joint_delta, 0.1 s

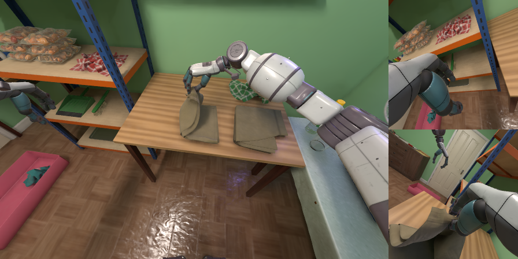R joints 91 34 -62 83 112 -58 -54, 789 15 968, 2 39 -92, 5 92 39, 0, tips 20 46 153, 32 64 154, 7 68 155. L joints 44 105 -30 116 68 -45 52, 600 585 999, 1 0 -100, -96 -28 -1, 60, tips 22 -17 153, 30 -98 154, 6 -98 155. Torso joints 437. Base. Head 0 52. Camera 212 0 1385, 62 0 -78, 0 -100 0

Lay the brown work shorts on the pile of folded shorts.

R473513520495526499461501t506534485i496480491m500488493 L499499500500498499500499t500500500i500500500m500501500 T501 B500500500
